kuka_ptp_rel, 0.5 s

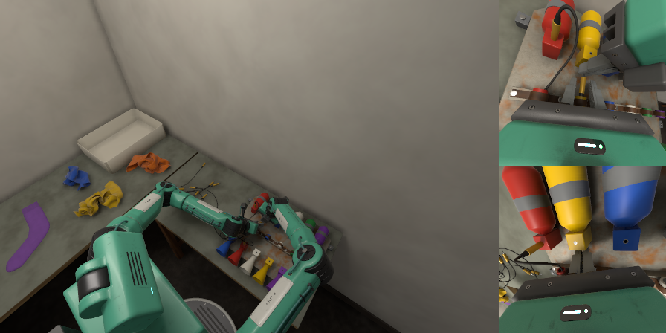R joints 98 3 -128 69 -50 46 38, 656 69 31, -4 32 -95, 14 -94 -32, 2. L joints 56 33 -81 112 16 -74 -82, 618 69 35, 71 -13 -69, 14 -94 32, 26. Torso joints 629. Base. Camera 154 -285 1145, 48 44 -76, 69 -73 1

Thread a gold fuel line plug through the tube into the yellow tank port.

R: GRIP(0.0)
L: PTP_REL {A1 0.00, A2 -0.11, A3 0.03, A4 -0.19, A5 0.11, A6 0.08, A7 -0.02}
L: GRIP(0.0)
